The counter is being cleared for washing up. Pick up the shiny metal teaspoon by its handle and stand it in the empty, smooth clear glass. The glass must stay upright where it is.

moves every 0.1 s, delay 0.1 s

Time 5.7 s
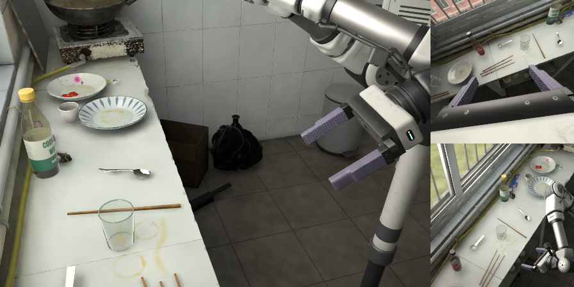C533 R536588374419557486485504599110e513535437

hold
R494502505500500499500
R484505513500501498500
R471509524500502496500
R460513533500502495500
R453516538500503493500e478524571
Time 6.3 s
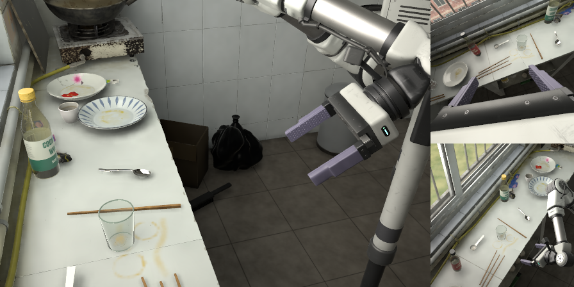C533 R528590380421560487487504599110e510537445

R451518540500503493500e482529576
R451518540501503492500e490531576
R452518541501503492489
R452519540500504491500
R452520540500504491477
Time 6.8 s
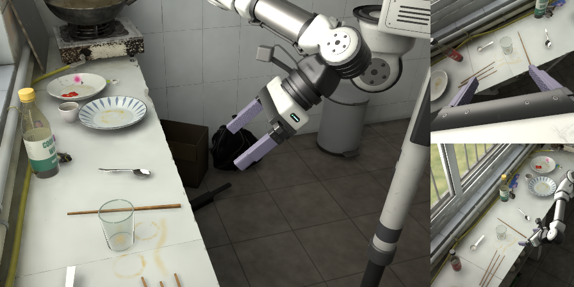C533 R504599400430570491493505600110e503551482

R452521540501504491500
R453522540501504491462
R453523539500504491500
R453523538500504490472
R454524538501504490500
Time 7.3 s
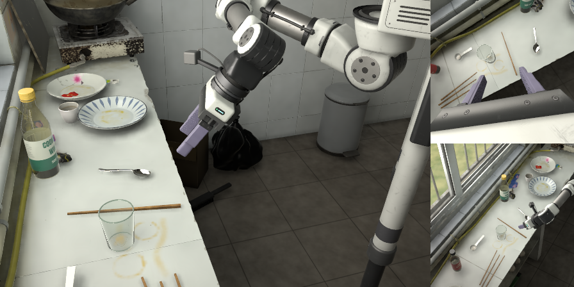C533 R479610420441581496500505600065e510565511

R455526538501504490485
R455528538501504490500
R455529537500504490491
R457531536500505490500e503521507
R458533536501505490500e500521503
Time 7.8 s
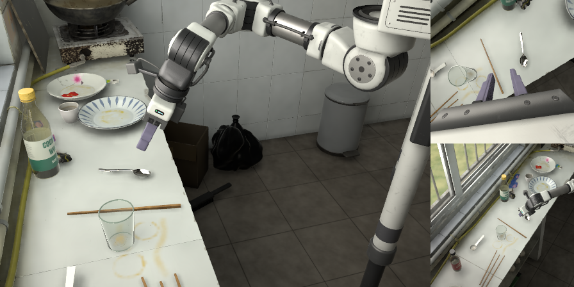C533 R456624439457590500508503600034e517575522

R459537534501504489500
R461540532501504490500
R467540527501504492500
R474537520500503495500
R481530513500501497500
